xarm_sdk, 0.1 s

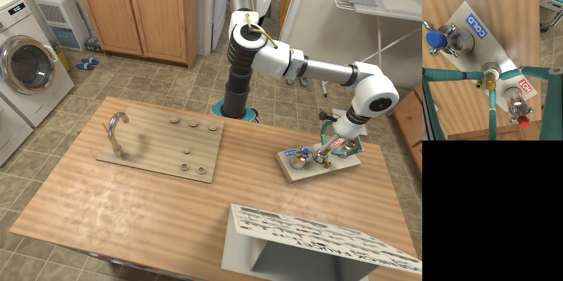R 632 -367 54, 0 0 -100, 24 97 0, 36, tips 0 -26 167, 20 12 167, -20 11 166. Base. Camera 571 -982 698, -36 47 -81, 75 66 5
arm.set_servo_cartesian([632.3, -366.9, 53.8, 179.8, 0.2, 166.1])
arm.set_gripper_position(173)
arm.move_thumb(0.0, -26.2, 166.9)
arm.move_index(20.0, 12.0, 166.6)
arm.move_middle(-20.0, 11.4, 166.3)
base.move(0.0, 0.0, 0.0)

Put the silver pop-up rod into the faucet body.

arm.set_servo_cartesian([632.1, -367.3, 96.2, 179.9, 0.1, 166.0])
arm.set_gripper_position(183)
arm.move_thumb(0.0, -25.4, 167.1)
arm.move_index(20.9, 12.7, 166.8)
arm.move_middle(-22.0, 12.8, 167.2)
base.move(0.0, 0.1, 0.0)
